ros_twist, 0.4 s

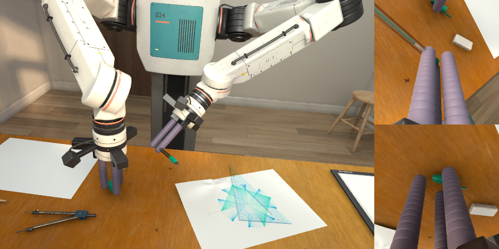R 694 -82 23, -1 0 -100, 8 -100 0, 26. L 586 6 70, 49 -59 -64, -33 -81 49, 11. Camera 1175 85 463, -88 -1 -47, -5 100 7

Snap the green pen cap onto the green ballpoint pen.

right_twist: {linear: {x: -0.001, y: -0.002, z: -0.031}, angular: {x: 0.01, y: -0.01, z: 0.00}}
right_gripper: {position: 0.026}
left_twist: {linear: {x: 0.000, y: 0.000, z: 0.000}, angular: {x: 0.00, y: 0.00, z: 0.00}}
left_gripper: {position: 0.000}
